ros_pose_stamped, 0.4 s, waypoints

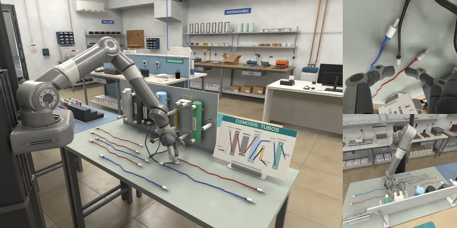R 654 46 42, 32 -9 -94, 46 88 8, 23, tips 0 -24 158, 30 133 149, 0 22 160, -30 119 162. Base. Camera 233 -1011 670, 33 89 -31, 94 -35 -1
pose: {position: {x: 0.6545, y: 0.0457, z: 0.0425}, orientation: {x: 0.240, y: 0.956, z: -0.003, w: 0.168}}
gripper: {position: 0.0232}
thumb: {thumb_x: 0.0000, thumb_y: -0.0243, thumb_z: 0.1579}
index: {index_x: 0.0303, index_y: 0.1326, index_z: 0.1490}
middle: {middle_x: 0.0000, middle_y: 0.0222, middle_z: 0.1602}
ring: {ring_x: -0.0303, ring_y: 0.1188, ring_z: 0.1621}
base: {forward: 0.0000, left: 0.0000, turn_left: 0.000}

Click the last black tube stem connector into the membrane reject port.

pose: {position: {x: 0.6539, y: 0.0480, z: 0.0361}, orientation: {x: 0.236, y: 0.957, z: -0.014, w: 0.168}}
gripper: {position: 0.0231}
thumb: {thumb_x: 0.0000, thumb_y: -0.0247, thumb_z: 0.1580}
index: {index_x: 0.0303, index_y: 0.1184, index_z: 0.1618}
middle: {middle_x: 0.0000, middle_y: 0.0220, middle_z: 0.1601}
ring: {ring_x: -0.0303, ring_y: 0.1243, ring_z: 0.1565}
base: {forward: 0.0002, left: 0.0000, turn_left: 0.001}
